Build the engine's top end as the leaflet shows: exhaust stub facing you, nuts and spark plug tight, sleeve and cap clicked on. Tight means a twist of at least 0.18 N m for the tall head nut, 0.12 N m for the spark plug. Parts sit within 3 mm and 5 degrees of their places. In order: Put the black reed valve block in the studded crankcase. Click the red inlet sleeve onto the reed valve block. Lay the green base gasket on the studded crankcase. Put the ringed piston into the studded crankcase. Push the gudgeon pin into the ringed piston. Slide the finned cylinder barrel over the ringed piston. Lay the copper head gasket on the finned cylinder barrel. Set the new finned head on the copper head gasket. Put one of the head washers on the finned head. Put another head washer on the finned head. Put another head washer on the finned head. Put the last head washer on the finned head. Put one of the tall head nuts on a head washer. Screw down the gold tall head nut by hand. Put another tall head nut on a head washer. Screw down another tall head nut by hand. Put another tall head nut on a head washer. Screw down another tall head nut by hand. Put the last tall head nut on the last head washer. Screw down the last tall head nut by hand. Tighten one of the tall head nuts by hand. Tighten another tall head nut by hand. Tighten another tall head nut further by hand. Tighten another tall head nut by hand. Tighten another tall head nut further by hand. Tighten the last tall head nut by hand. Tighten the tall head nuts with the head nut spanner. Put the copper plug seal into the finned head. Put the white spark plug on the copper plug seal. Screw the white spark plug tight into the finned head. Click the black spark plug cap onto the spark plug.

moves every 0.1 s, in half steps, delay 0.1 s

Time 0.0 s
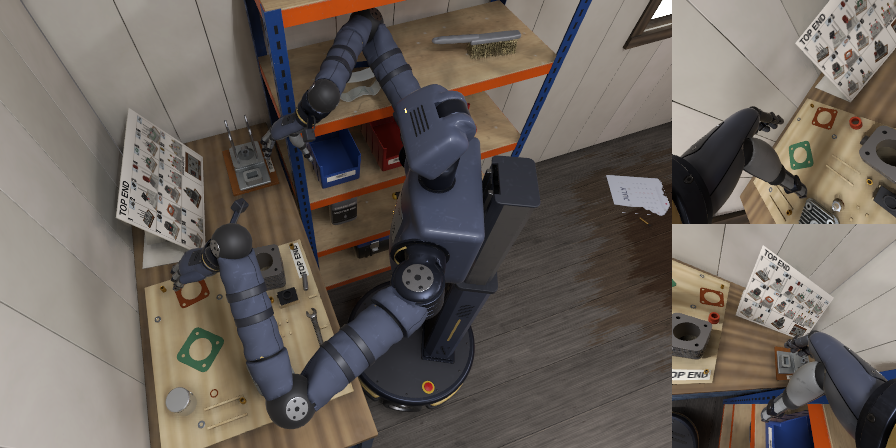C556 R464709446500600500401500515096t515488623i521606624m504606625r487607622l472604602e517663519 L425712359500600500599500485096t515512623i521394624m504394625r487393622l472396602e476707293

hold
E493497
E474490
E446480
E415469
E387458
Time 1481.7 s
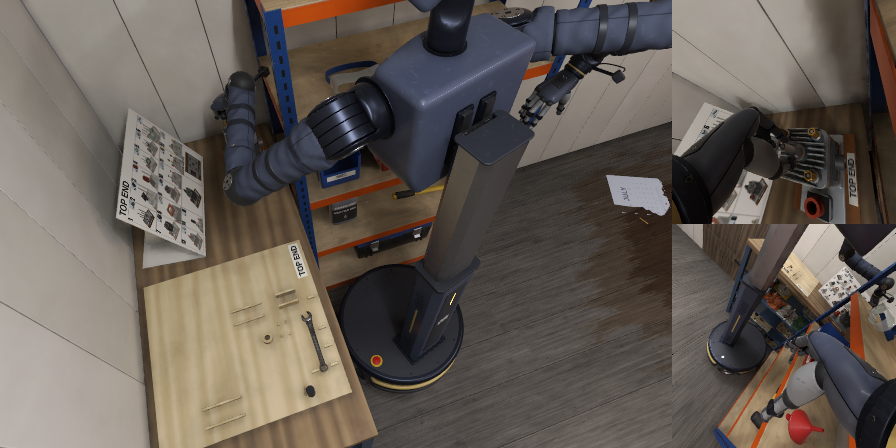C556 R648723490500600500412500453096t515488623i521606624m504606625r487607622l472604602e670623447 L415732506500600500579500438010t515471624i515435626m506457574r490460566l478461560e441697411

Lt500496500i501506500
Lt500495500
Lt500495500i501507500
Lt500495500i501506500
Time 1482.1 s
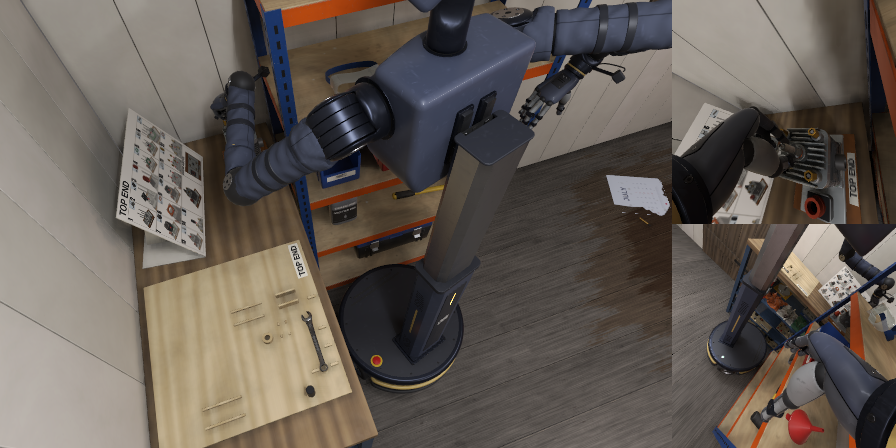C556 R648723490500600500412500453096t515488623i521606624m504606625r487607622l472604602e670623447 L415732506500600500579500438004t516467624i516440626m506457574r490460566l478461560e441697411

Lt500495500i501507500
Lt500497499i501505498
Lt500493497i501509496m500500498r500499498l501500498
Lt501489495i502512494m500500497r500500497
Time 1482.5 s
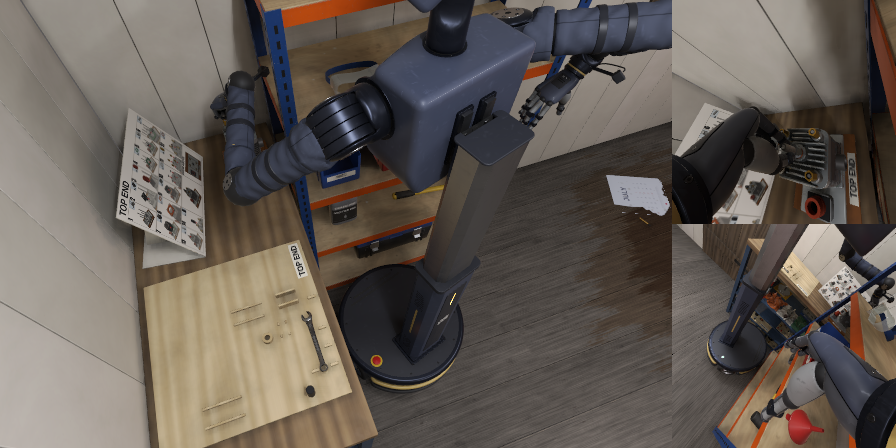C556 R648723490500600500412500453096t515488623i521606624m504606625r487607622l472604602e670623447 L415732506500600500579500438002t516466625i516442627m506457574r490460566l479461559e441697411

L502500500500508500500m500500497r500500497l501500497
L502500500500548498500t501489497i502512496m500500497r500500497
L502500501500590498500m500500497r500500497l500500498
L502500500500602500500m500500497r500500497l500500498
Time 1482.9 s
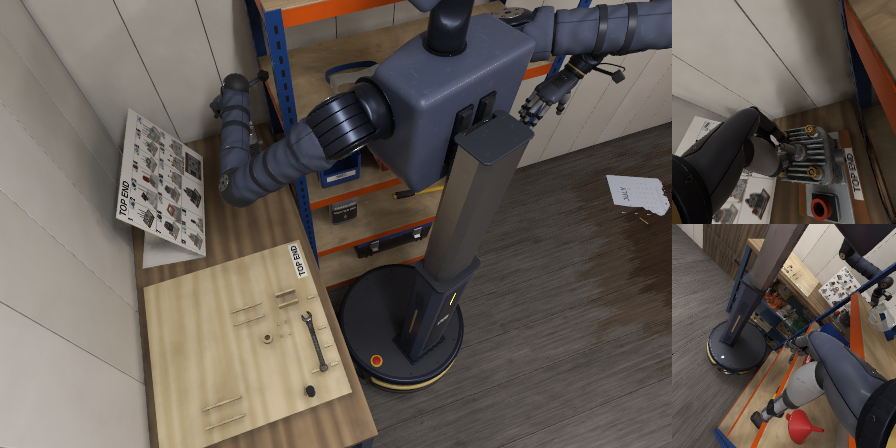C556 R648723490500600500412500453096t515488623i521606624m504606625r487607622l472604602e670623447 L415732506500600499561499421000t516465624i516442626m506456570r490460562l479460556e439695409

L502500500502598500500
L504500501501594498500m500500497r500499497l500499498
L504500499500592498500
L504500499500592498500m500500497r500499498l500499498
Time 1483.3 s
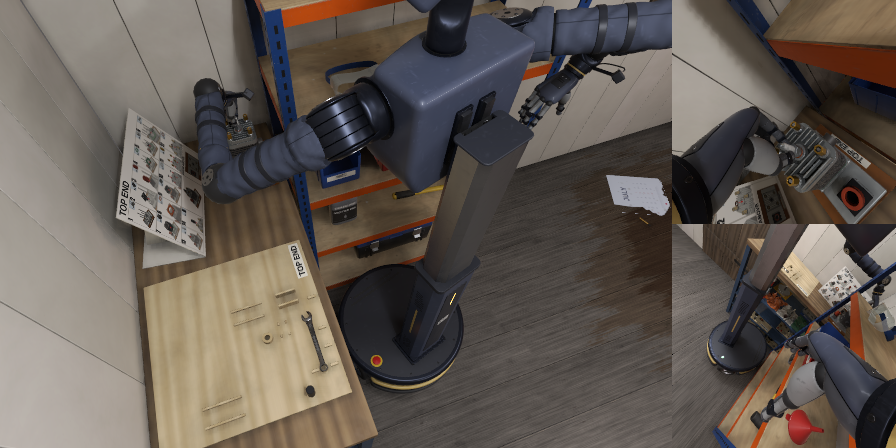C556 R648723490500600500412500453096t515488623i521606624m504606625r487607622l472604602e670623447 L415732507500600500493499400000t516464624i516442626m507456567r490459559l479460554e432687406

L506500499500596498500
L505500497500602498500m500499497r499499498l500499498
L505500497500600500500
L505500497500592500500
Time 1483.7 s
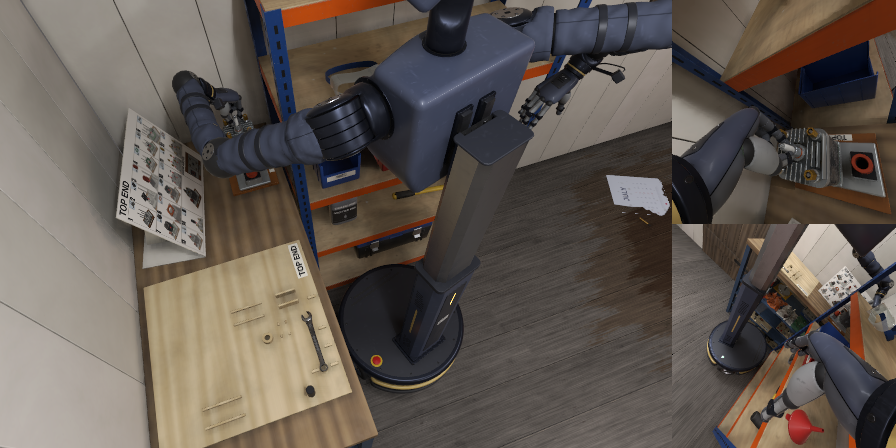C556 R648723490500600500412500453096t515488623i521606624m504606625r487607622l472604602e670623447 L415732507500600500429500430001t515464624i516442626m507455564r490458556l478459551e432682420

L505502495498582500500i502514495r500498500
L505500495498552500500
hold
L501500494i502511496
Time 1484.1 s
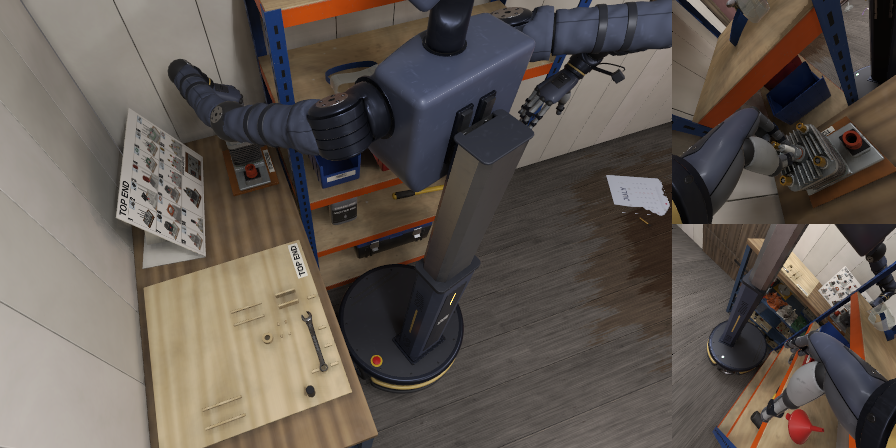C556 R648723490500600500412500453096t515488623i521606624m504606625r487607622l472604602e670623447 L416732507500600501404500471002t515466624i516444625m507455563r490457556l478458551e435673440

hold
L501498498500500500500
hold
hold
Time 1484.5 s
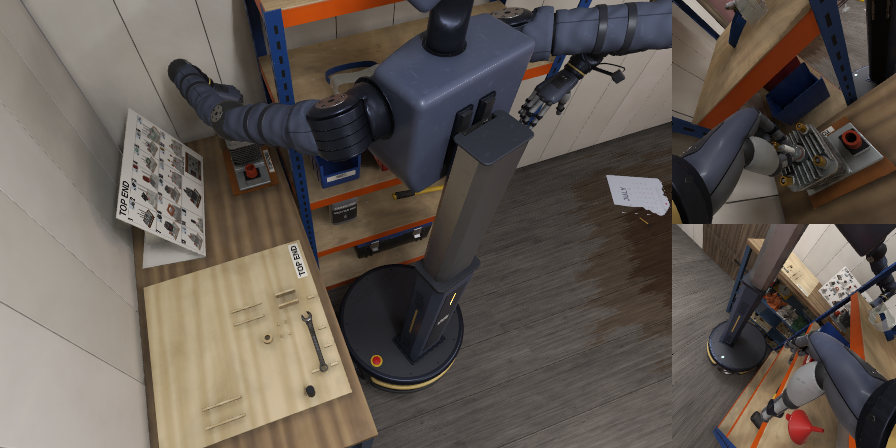C556 R648723490500600500412500453096t515488623i521606624m504606625r487607622l472604602e670623447 L416732507500600502404501471002t515466624i516444626m507455563r490457556l478458551e436672441

hold
L501498498500500500500
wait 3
Lt503488496i502510496
Lt502494499i501505499
Lt499500500i500499500
Lt500502500i500498500
Lt500502500i499497500
L500500500t500503500i499496500
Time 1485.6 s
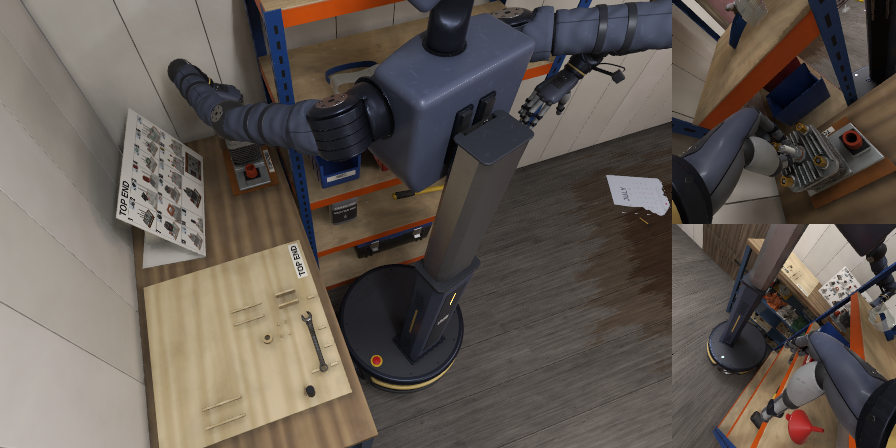C556 R648723490500600500412500453096t515488623i521606624m504606625r487607622l472604602e670623447 L416732507501600502404501471005t514468625i516443626m507455563r490457556l478458551e436672441

Lt501504500i499494500m500501503r500502502l500501502
Lm500500504r500501503l500501503
Lt501500500m500503505r500502506l501503504
Lm500501506r500501505l501501505
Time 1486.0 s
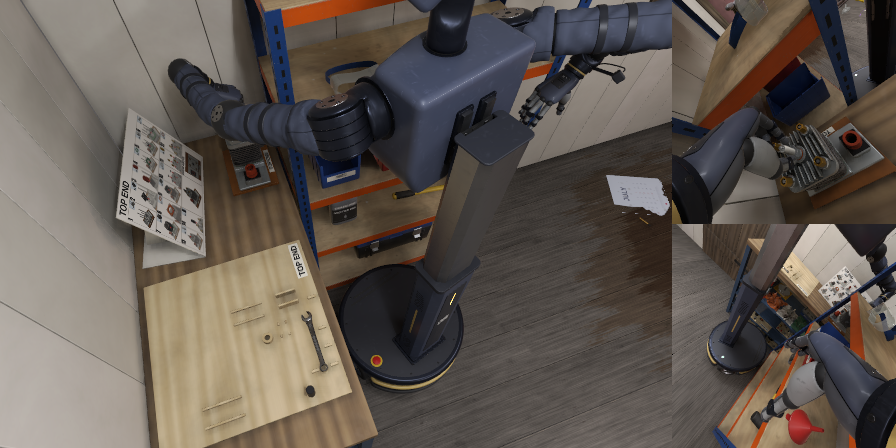C556 R648723490500600500412500453096t515488623i521606624m504606625r487607622l472604602e670623447 L416732507500600502404501471011t515472625i515437626m507456565r490458558l478459553e436672441

Li500499500m500500504r500500504
L500502498496476501500m499499504r500500502l500500503
L497502497494438501500m499499503r500500502
L496502493498412500500m500500502l500500502
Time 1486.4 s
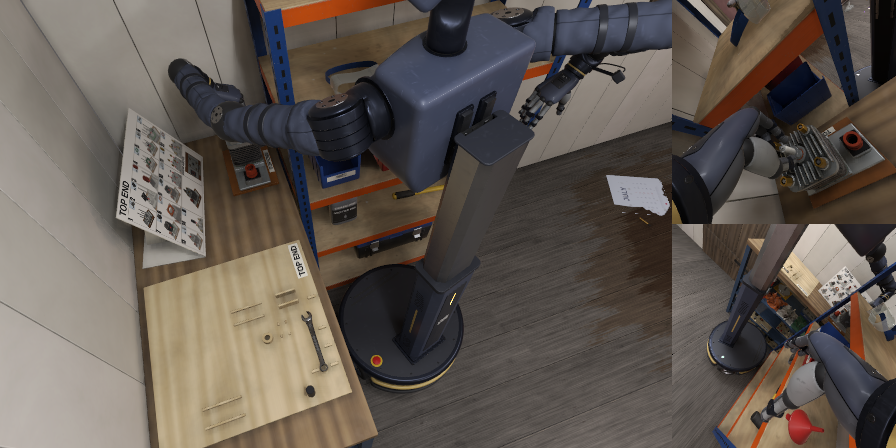C556 R649723490500600500412500453096t515488623i521606624m504606625r487607622l472604602e670623447 L416732507500600500406500465010t515471625i515435626m507457571r490459564l479461558e435674438

L496500493500402500500m500500502
L499500496502396500500r500501501
L502500501502396500500e506540412
L503498503502398500500e533562441
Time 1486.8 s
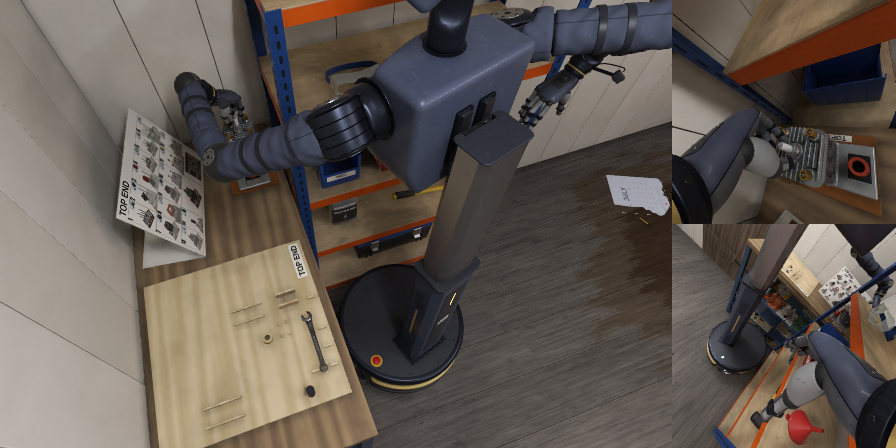C556 R648723490500600500412500453096t515488623i521606624m504606625r487607622l472604602e670623447 L415732506500600498452498412010t515471625i515435626m506457574r490459565l478461560e432684415

L500498502502400500500e548568466
L498500500502398500500
L498500499500396502500
L498502499499390502500
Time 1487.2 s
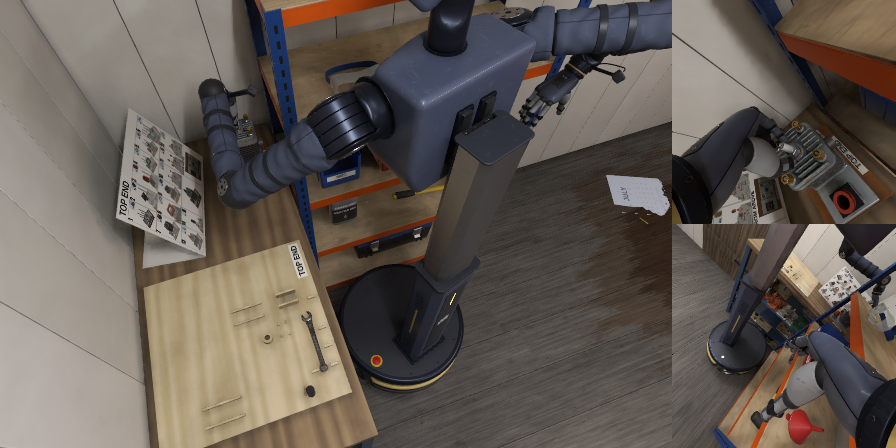C556 R649723490500600500412500453096t515488623i521606624m504606625r487607622l472604602e670623447 L415732506502600499516499401010t515471625i515435626m506457574r490460566l478461560e439696407

L498500500500404502500
L500500502500446502500
hold
L500502498498498500500
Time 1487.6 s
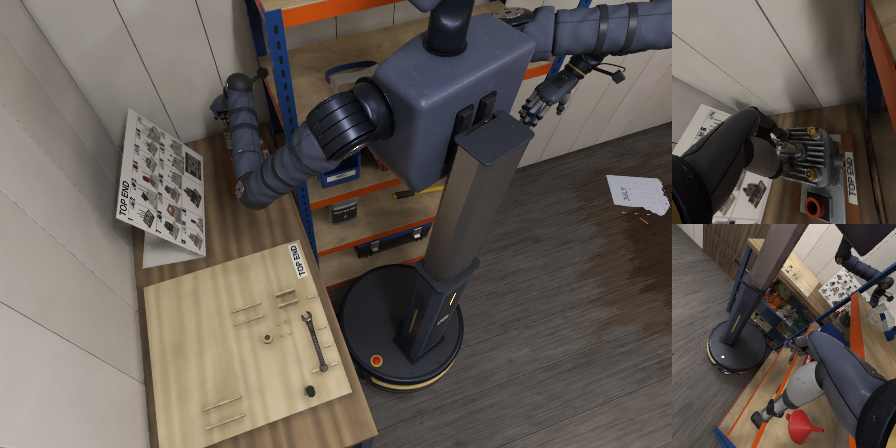C556 R649723490500600500412500453096t515488623i521606624m504606625r487607622l472604602e670623447 L415732506501600502578500437010t515471625i515435626m506457574r490460566l478461560e447703412

hold
Lt500493500i500506500
hold
Lt499494500i500506500
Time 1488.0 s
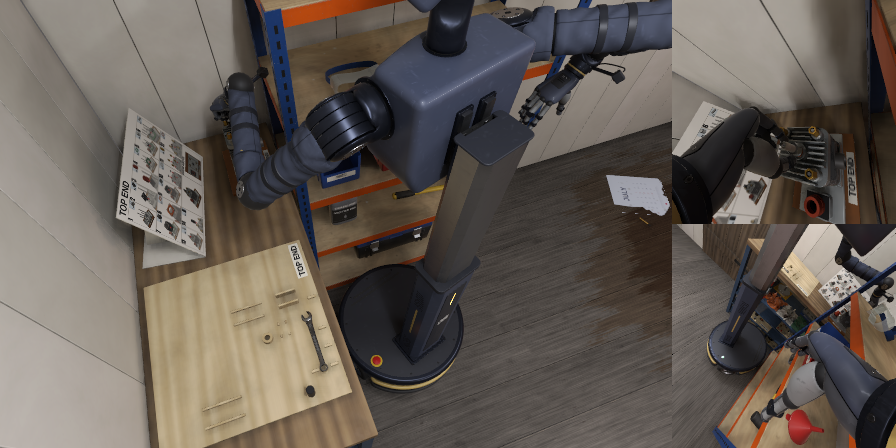C556 R648723490500600500412500453096t515488623i521606624m504606625r487607622l472604602e670623447 L415732505501600501579500438008t515470625i515436626m506457574r490460566l478461560e447703412

Lt500494500i501506500
Lt500494499i500502499
L500500500t501496498i501505498
Lt501492497i502509497m500500498r500500498l501500498
